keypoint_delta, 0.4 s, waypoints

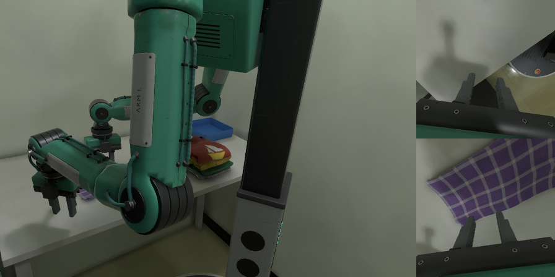R -319 522 899, 4 100 -9, 85 1 53, 37. L -351 523 661, 1 99 12, 99 1 -14, 37. Base. Camera 603, 3 38 92, 100 -9 0

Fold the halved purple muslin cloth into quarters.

R464501516511498482513498494 L503501531499497533489499503 B500500500
